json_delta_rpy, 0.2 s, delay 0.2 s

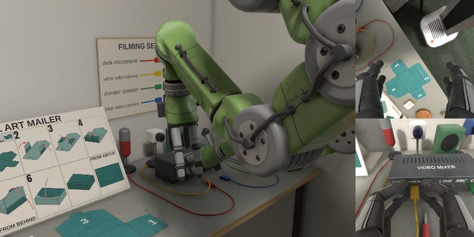R 665 -91 66, 83 14 -54, 17 -99 0, 27, tips 19 -22 147, 18 21 147, -18 22 147, -18 -21 147. L 360 152 240, 4 -12 -99, -90 43 -9, 126, tips 18 74 147, 18 -74 147, -18 -74 147, -18 74 147. Base. Camera -224 557 507, 81 -54 -24, -55 -83 0

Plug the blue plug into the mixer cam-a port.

{"right": {"position": {"x": -11.6, "y": -18.0, "z": 10.4}, "rotation": {"roll": 0.1, "pitch": 0.6, "yaw": -0.4}, "grip": 0.29}}
